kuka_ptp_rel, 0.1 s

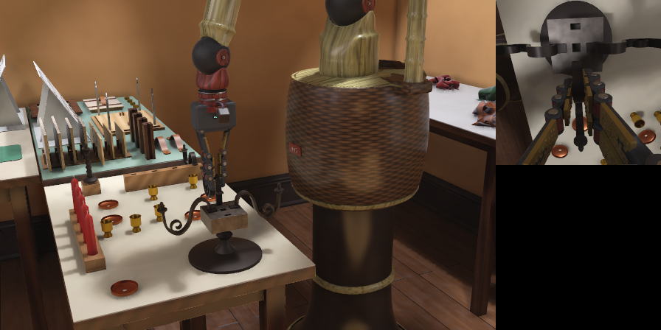R joints -18 22 36 101 0 20 112, 499 151 933, 2 1 -100, 100 -9 2, 13. Torso joints 361. Base. Camera 958 1289 1378, -41 -86 -32, -90 44 -3

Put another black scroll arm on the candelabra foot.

PTP_REL {A1 -0.01, A2 0.14, A3 0.11, A4 -0.05, A5 -0.02, A6 -0.20, A7 0.03}
GRIP(0.0)
